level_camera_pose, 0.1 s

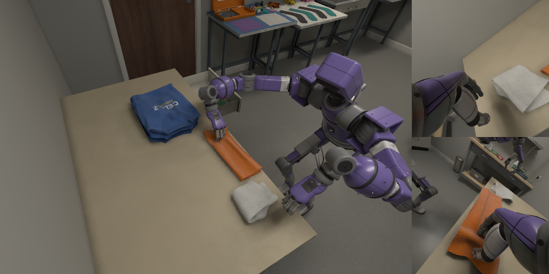R 78 877 851, -3 100 5, 48 5 -88, 33, tips 15 23 124, 21 70 125, 4 73 125, -12 73 122. L 323 764 405, 0 100 0, 88 0 48, 42, tips 15 -18 124, 21 -75 126, 4 -76 125, -13 -76 122. Base. Camera 1697, 1 73 69, 100 -2 0
R520719463497600505548505412033t500500500i500500500m500500500r500500500 L581691351500600500588500548042t500500500i500500500m500500500r500500500 B500500500

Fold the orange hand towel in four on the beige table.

R519720463497600505548506412036t500497500i500502500m500499501r500497500
